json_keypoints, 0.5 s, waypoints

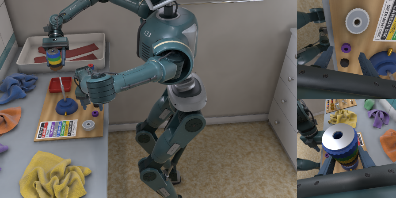R 536 -22 236, 0 82 -58, 100 0 1, 55. L 383 108 70, -4 -17 -99, 98 -22 0, 66. Base. Camera 212 1245 1003, -6 -78 -62, -100 9 -2
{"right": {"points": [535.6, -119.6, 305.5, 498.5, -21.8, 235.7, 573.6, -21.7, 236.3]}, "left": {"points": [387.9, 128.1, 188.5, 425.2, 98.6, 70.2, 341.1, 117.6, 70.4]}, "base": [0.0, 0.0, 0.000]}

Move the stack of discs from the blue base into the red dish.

{"right": {"points": [566.1, -216.6, 289.9, 532.6, -118.7, 220.6, 599.4, -118.6, 220.6]}, "left": {"points": [401.5, 218.1, 178.4, 442.3, 151.8, 74.4, 343.6, 164.3, 75.3]}}
